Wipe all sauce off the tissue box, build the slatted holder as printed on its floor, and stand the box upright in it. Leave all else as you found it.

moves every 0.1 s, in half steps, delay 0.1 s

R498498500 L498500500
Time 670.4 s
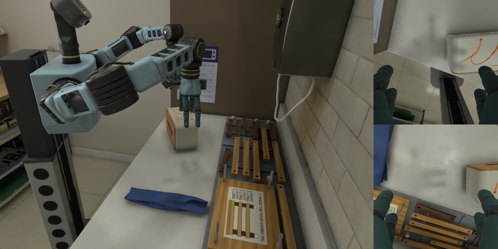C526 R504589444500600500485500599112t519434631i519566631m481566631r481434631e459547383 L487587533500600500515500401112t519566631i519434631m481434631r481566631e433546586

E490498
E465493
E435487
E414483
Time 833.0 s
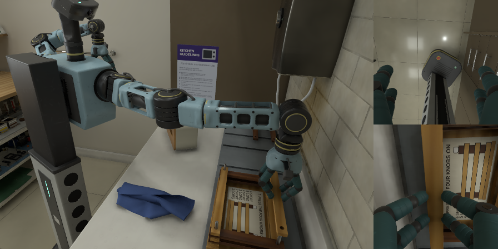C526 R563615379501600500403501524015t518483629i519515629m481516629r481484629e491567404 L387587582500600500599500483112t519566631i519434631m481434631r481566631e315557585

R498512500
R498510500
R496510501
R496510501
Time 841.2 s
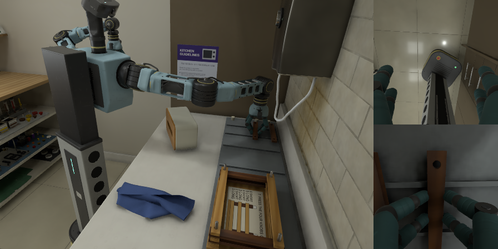C526 R584635507500600500402500522016t518485630i519516631m481516631r481483630e518577468 L397587621500600500598500483112t519566631i519434631m481434631r481566631e324557623

Ri500472485m500472485r500526487
Rt500518492i500471485
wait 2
R489488478500504500500
R478476456500512498500
R466460426500520498500
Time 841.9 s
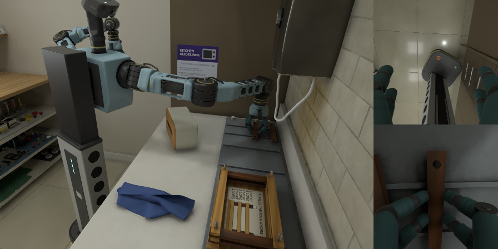C526 R583635506500600500403500523016t518484630i519516631m481515631r481483630e518576467 L397587621500600500598500483112t519566631i519434631m481434631r481566631e324557623

R457450405500526500500
R453448394500530500500
R452452390500530502500
R456460401500534502500
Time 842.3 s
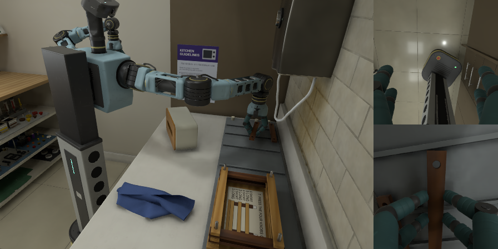C526 R577628491501600500407501537016t518484630i519516631m481515631r481483630e511571455 L397587621500600500598500483112t519566631i519434631m481434631r481566631e324557623

R464470416500540502500
R468476427500544502500
R471480431500548500500e460482464
R472482426500548500500e460486466
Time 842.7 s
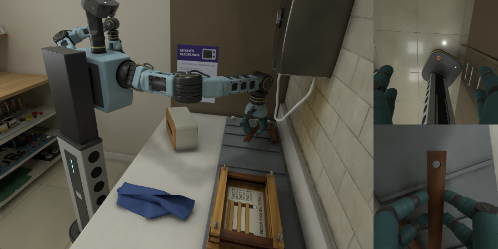C526 R572623477500600500417500556016t518484630i519516631m481515631r481483630e503566446 L397587621500600500598500483112t519566631i519434631m481434631r481566631e325557623

R472484424500548500500e460488468
R469486423500548500500
R469486423500550500500
R469486423500550500500
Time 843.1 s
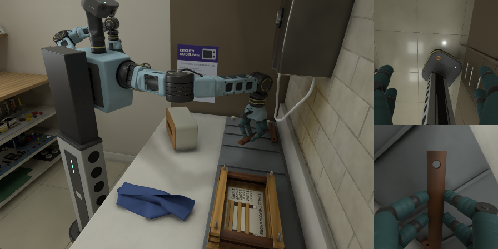C526 R567621465501600500435500576016t518484630i519516631m481515631r481483630e496563440 L397587621500600500598500483112t519566631i519434631m481434631r481566631e325557624

R471486422500550500500
R470486425500548500500
R472486426500548500500
R471488431500548500500e466492483
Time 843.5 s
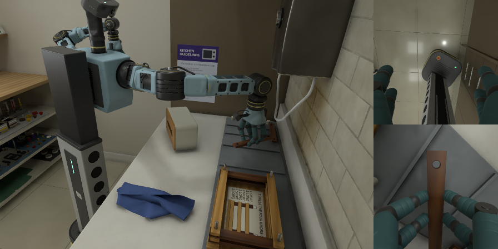C526 R563619453501600500458500591016t518484630i519516631m481515631r481483630e489560436 L397587621500600500598500483112t519566631i519434631m481434631r481566631e325557624

R470488429500546500500e464494483
R466488417498544500500e462492484
R459486402500544500500e459492482
R452486390500544500500e453494481
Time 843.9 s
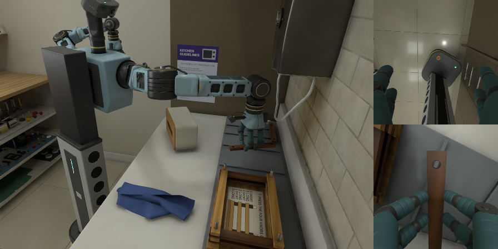C526 R559617441501600500483500599016t518484630i519516631m481515631r481483630e483559433 L397587621500600500598500483112t519566631i519434631m481434631r481566631e325557624

R446486383500546500500
R447488387500544500500
R454490397500542500500
R475494420498530500500
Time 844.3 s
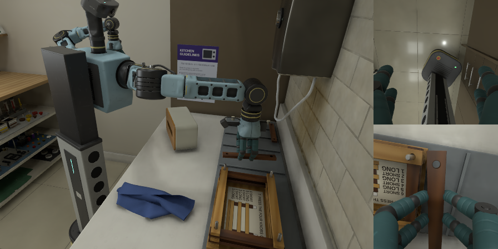C526 R551615422501600500508499600016t518484630i519516631m481515631r481483630e475558430 L397587621500600500598500483112t519566631i519434631m481434631r481566631e325557624

R492498444498520500500
R504500469
hold
hold
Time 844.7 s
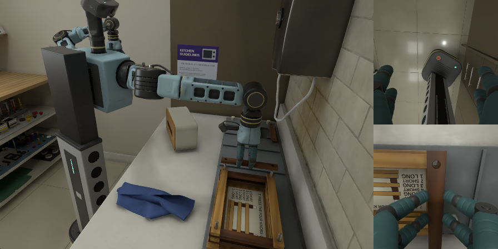C526 R549615413501600500519500598016t518484630i519516631m481515631r481483630e474557430 L397587621500600500598500483112t519566631i519434631m481434631r481566631e325557624

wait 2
Rt500517493
R497502503
R495506503500500498500
R495510503
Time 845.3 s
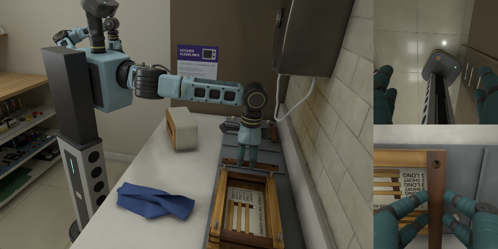C526 R550615413501600500519500598016t518484630i519516631m481515631r481483630e474557430 L397587621500600500598500483112t519566631i519434631m481434631r481566631e325557624

R494512501
R496514501
R498514500
R498514500
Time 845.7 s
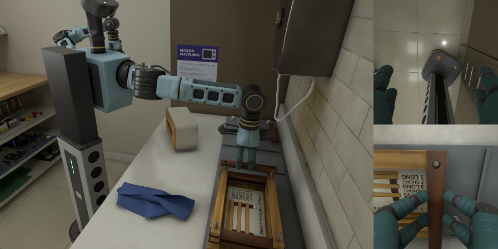C526 R549617413502600499519500598016t518484630i519516631m481515631r481483630e473558430 L397587621500600500598500483112t519566631i519434631m481434631r481566631e325557624

R498512500
R498508500
hold
hold
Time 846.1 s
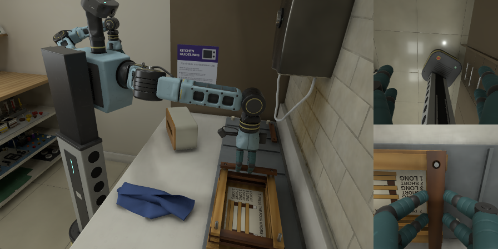C526 R549620413501600499519500598016t518484630i519516631m481515631r481483630e474558430 L397587621500600500598500483112t519566631i519434631m481434631r481566631e325557623

hold
R498510500502500500500
R498520500t500513495i500478490m500479490r500520491
R498520500t500504498i500492497m500492497r500507497
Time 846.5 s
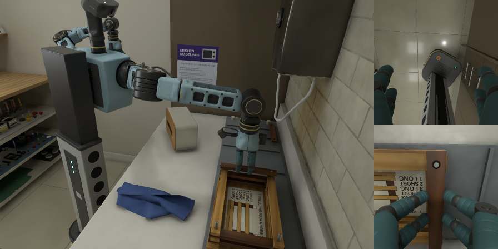C526 R549621413502600500519500598016t518484630i519516631m481515631r481483630e474559430 L397587621500600500598500483112t519566631i519434631m481434631r481566631e325557623

Rt500499500i500501500m500501500r500499500
R498504500500500498500t500497500i500503500m500503500r500497500
Ri500503500m500503500
hold
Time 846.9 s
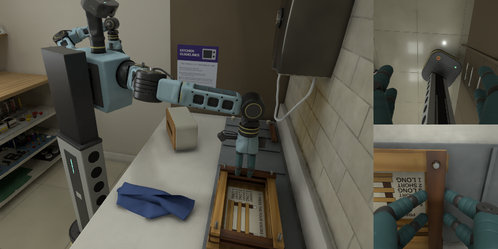C526 R549623413502600500519499598021t518481630i519519631m481518631r481481630e474559430 L397587621500600500598500483112t519566631i519434631m481434631r481566631e325557623

R498496500r500499500e500506498
R502480500500494500500t500499500i500502500m500502500e502504500
R506464499500484500500t500498500m500502500
R510456498500472500500t500498501m500502500r500499501
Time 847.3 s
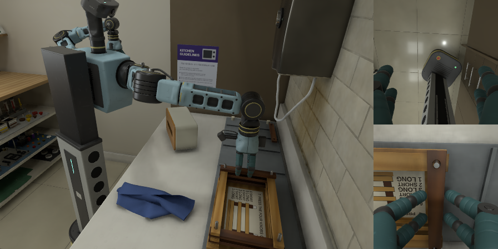C526 R549621413502600500518499598024t518480630i519521631m481520631r481480630e473560429 L397587621500600500598500483112t519566631i519434631m481434631r481566631e325557623

R513458503500460500500
R522472528500454500500
R533488556498450500500r500499500
R541502587498448500500
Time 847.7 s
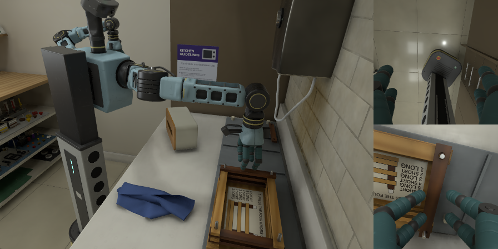C526 R552616415502600501497499600027t518479631i519522631m481521631r481479631e476559430 L397587621500600500598500483112t519566631i519434631m481434631r481566631e325557624

R548510608498448500500e540510514
R550514620500448500500
R553514624500448500500
R553516624500448500500
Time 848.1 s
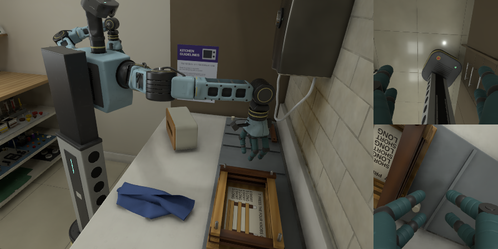C526 R560617432501600500468500595027t518479631i519522631m481521631r481478631e482560432 L397587621500600500598500483112t519566631i519434631m481434631r481566631e325557624

R553516624500448500500
R553516626502448500500
R553516624502448500500
R550514618500448500500
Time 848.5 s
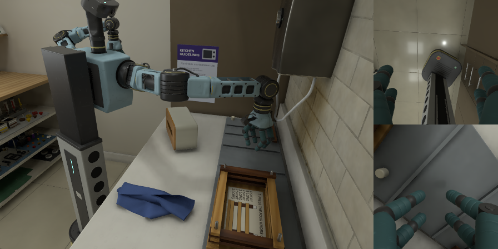C526 R569620452501600500442500582027t518479631i519522631m481521631r481478631e492562438 L397587621500600500598500483112t519566631i519434631m481434631r481566631e325557623

R546512611500450500500t500499500i500501500m500501500r500499500
R539510594500454498500
R531508577502462498500t500496500i500504500m500504500r500497500
R525504558502472498500
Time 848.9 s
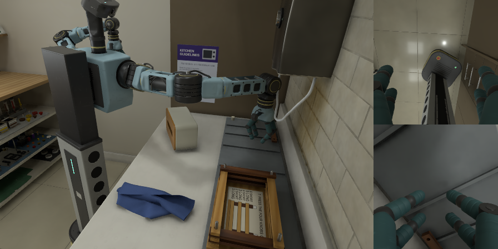C526 R577622469500600500422500563028t518478631i519522631m481522631r481477631e503565446 L397587621500600500598500483112t519566631i519434631m481434631r481566631e325557623

R518502547500480500500t500495500i500505500m500505500r500495500
R517500539500486500500m500504500
R514502536500488500500t500495500i500505500m500505500r500494500
R513502534500490498500i500504500m500504500r500496500
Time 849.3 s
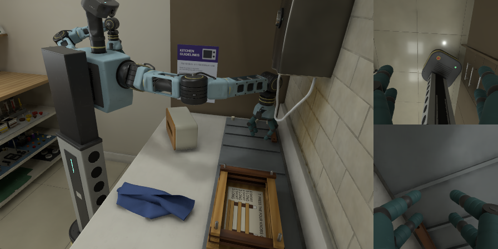C526 R580623477500600500415500553039t518472631i519527631m481527631r481473631e508568451 L397587621500600500598500483112t519566631i519434631m481434631r481566631e324557623

R513500532500490498500t500495500i500506500m500506500r500495500
R513500532500490498500r500496500
R513500530500490500500t500495500i500506500m500506500r500494500
R513500530500490500500t500496500
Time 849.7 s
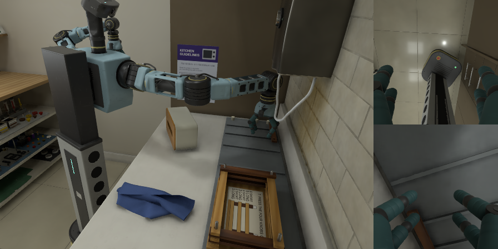C526 R583623482501600500412500548049t518467631i519533631m481533631r481468631e511570455 L397587621500600500598500483112t519566631i519434631m481434631r481566631e324557623

R513498530500490500500t500495500i500505500m500505500r500494500
R512498528500490500500t500496500i500504500m500504500
R512498528500490500500t500495500i500506500m500506500r500495500
R510500527500490498500t500496500r500496500
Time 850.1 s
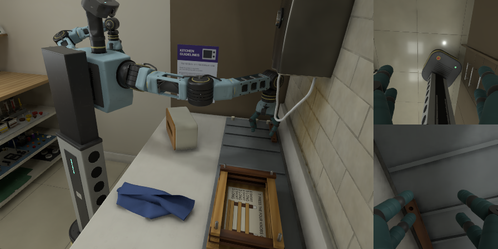C526 R586624487500600500410500543060t518462631i519538631m481538631r481462631e514572459 L397587621500600500598500483112t519566631i519434631m481434631r481566631e324557623

R510500527500490498500t500495500i500506500m500506500r500494500
R510500527500490498500t500496500
R512498526500490500500t500495500i500505500m500505500r500494500
R512498526500488500500t500496500i500504500m500504500
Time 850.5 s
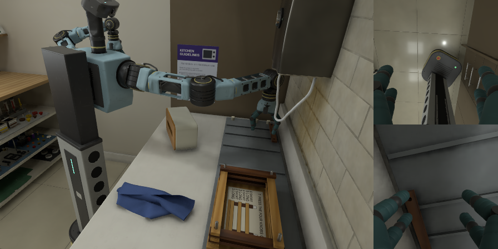C526 R588624491500600500408500538071t518456631i519544631m481544631r481456631e516574463 L397587621500600500598500483112t519566631i519434631m481434631r481566631e324557623

R511498524500488500500t500495500i500506500m500506500r500495500
R509498525500490500500m500504500r500496500
R510498527500490498500t500495500i500506500m500506500r500494500
R510498527500490498500i500504500m500504500r500496500
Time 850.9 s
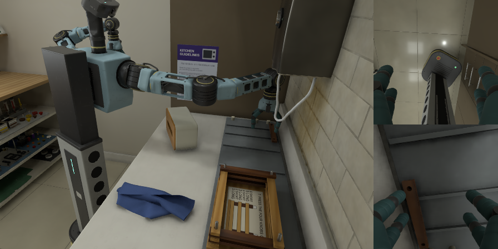C526 R590624495500600500405500532082t518451631i519549631m481549631r481451631e518575468 L397587621500600500598500483112t519566631i519434631m481434631r481566631e324557623

R510498527500490500500t500494500i500505500m500506500r500494500
R511498524500490500500t500496500m500504500r500496500
R511498524500490500500t500495500i500505500m500505500r500494500
R509500525500490498500i500504500m500504500r500496500
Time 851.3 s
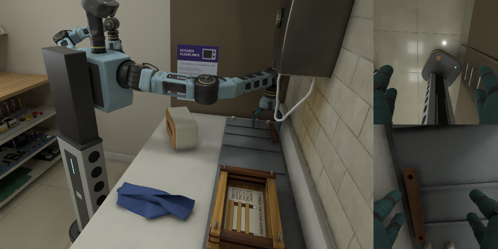C526 R592624500500600500404500527093t518445631i519554631m481555631r481445631e520576473 L397587621500600500598500483112t519566631i519434631m481434631r481566631e324557623

R509498525500490498500
R506498517
R502498510500496500500
hold
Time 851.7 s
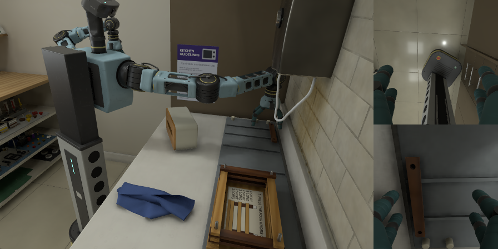C526 R594624503500600500403500522099t518442631i519558631m481558631r481442631e521576478 L397587621500600500598500483112t519566631i519434631m481434631r481566631e324557623

hold
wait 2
R500518500
R503536503
R503546503
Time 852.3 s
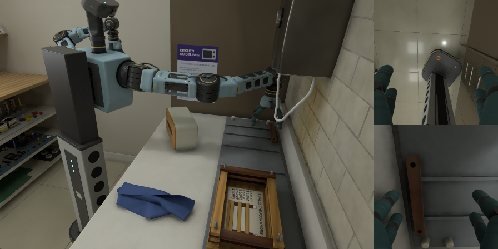C526 R594625504500600500402500522099t518442631i519558631m481558631r481442631e521576479 L397587621500600500598500483112t519566631i519434631m481434631r481566631e324557623

R503544503
R500540502
R498534500
R498524498
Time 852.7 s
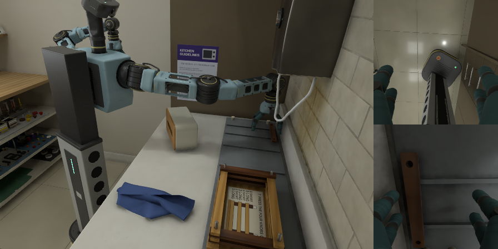C526 R595632504500600500402500522099t518442631i519558631m481558631r481442631e522578481 L397587621500600500598500483112t519566631i519434631m481434631r481566631e324557623

hold
hold
Rt500505500i500494500m500494500r500506500
Rt500511500i500488500m500488500r500512500
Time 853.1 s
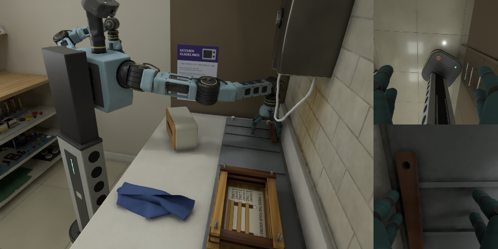C526 R595635504500600500402500522099t518442631i519558631m481558631r481442631e522579481 L397587621500600500598500483112t519566631i519434631m481434631r481566631e324557623

Rt500511500i500488500m500488500r500512500
Rt500511500i500489500m500489500r500511500
Rt500511500i500489500m500489500r500511500
Rt500511500i500488500m500489500r500511500
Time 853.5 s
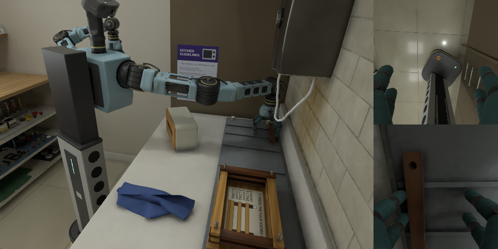C526 R595635504500600500402500522075t518454631i519546631m481546631r481454631e522580481 L397587621500600500598500483112t519566631i519434631m481434631r481566631e324557623

Rt500511500i500488500m500488500r500511500
Rt500512500i500488500m500488500r500512500
Rt500512500i500488500m500488500r500512500
Rt500513500i500488500m500488500r500512500
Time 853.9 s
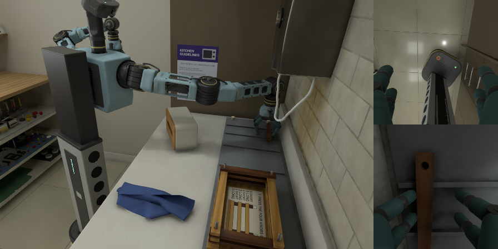C526 R595635504500600500402500522048t518468632i519532631m481533631r481466631e522580481 L397587621500600500598500483112t519566631i519434631m481434631r481566631e324557623

Rt500512500i500487500m500487500r500513500
Rt500506500i500494500m500492500r500511500
Rt500504500i500494500m500494500r500506500
Rt500505498i500493498m500493498r500506498
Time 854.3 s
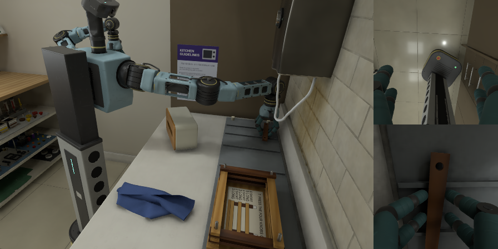C526 R595635504500600500402500522021t518482632i519519632m481519631r481480632e522580481 L397587621500600500598500483112t519566631i519434631m481434631r481566631e324557623

Rt500513494i500480492m500482492r500518492
Rt500518492i500474488m500475488r500525488
Rt500514494i500478490m500480491r500520491
Rt500513495r500519492
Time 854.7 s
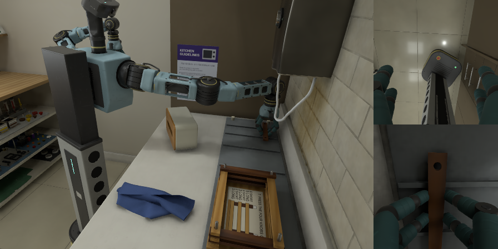C526 R595635504500600500402500522016t518485630i519517631m481516631r481484631e522580481 L397587621500600500598500483112t519566631i519434631m481434631r481566631e324557623

Rt500512495i500479491m500481492r500518492
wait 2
R488494490500502500500
R477490476500506500500e490490453
R457478450500512500500e474478409
R435466424500516500500
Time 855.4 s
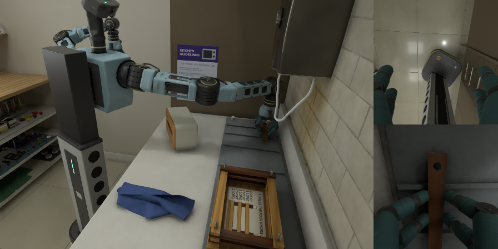C526 R594635503500600500403500523016t518485630i519517631m481516631r481484630e521579478 L397587621500600500598500483112t519566631i519434631m481434631r481566631e324557623

R417456407500518500500
R407452399500520502500
R406450395500520502500
R408452397500522502500
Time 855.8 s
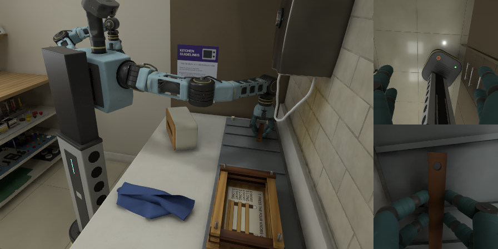C526 R583629490501600500405501532016t518485630i519517631m481516631r481484630e513573458 L397587621500600500598500483112t519566631i519434631m481434631r481566631e324557623

R417458401500526502500
R429464409500530502500
R442470420500538502500
R452476430500544502500
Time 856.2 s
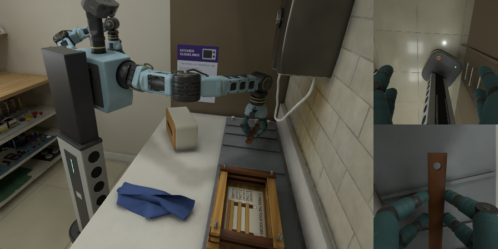C526 R570622474502600500410501544016t518485630i519517631m481516631r481484630e500564443 L397587621500600500598500483112t519566631i519434631m481434631r481566631e325557623

R460480437500548502500
R462484439500550502500e455486473
R465486440500550502500
R467486442500550500500
